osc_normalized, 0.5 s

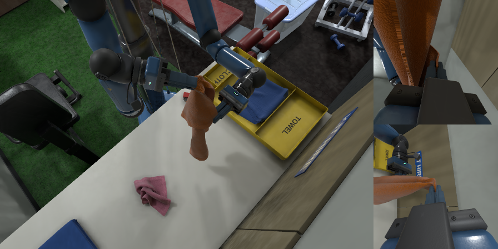R 527 -195 690, 74 62 -27, 30 6 95, 5. L 585 -150 496, 0 -100 -1, 100 0 0, 8. Base. Camera 781 -435 1206, -32 26 -91, 70 71 -4

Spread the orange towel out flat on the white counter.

[0.021, -0.004, -0.010, -0.009, 0.008, -0.023, 1.00, 0.014, 0.040, 0.007, 0.055, -0.048, 0.040, 0.83, 0.000, 0.000, 0.000]
